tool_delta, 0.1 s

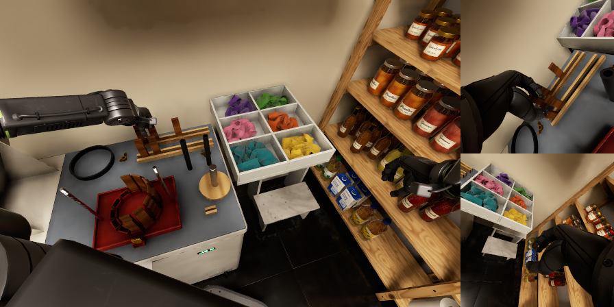R 367 419 231, -1 100 0, 13 1 99, 26, tips 13 20 105, 19 59 105, 5 59 105, -8 34 56, -18 32 50. L -279 505 487, -8 100 0, 3 0 -100, 27, tips 12 -20 104, 20 -59 105, 6 -59 106, -9 -33 56, -18 -33 50. Base. Head 17 52. Camera 721, 0 79 61, 100 0 0

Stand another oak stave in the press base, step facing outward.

R500500500500500500501t500500500i500500500m500499500r500500500l500500500 L486466547498495480501t500500500i500500500m500500500r500500500l500500500 B500500500 E499500
